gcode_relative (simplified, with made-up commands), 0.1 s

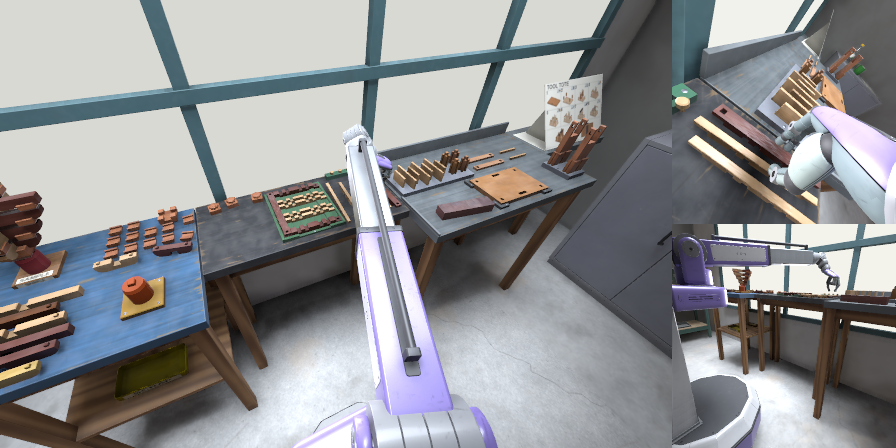R 789 -373 880, 0 0 -100, -1 -100 0, 29, tips 15 26 122, 24 70 123, 6 69 123, -9 31 78, -18 32 70. Base. Camera 32 136 1487, 67 -30 -68, -41 -91 0

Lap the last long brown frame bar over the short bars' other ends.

G91 G1 X-0.2 Y-7.9 Z-3.1
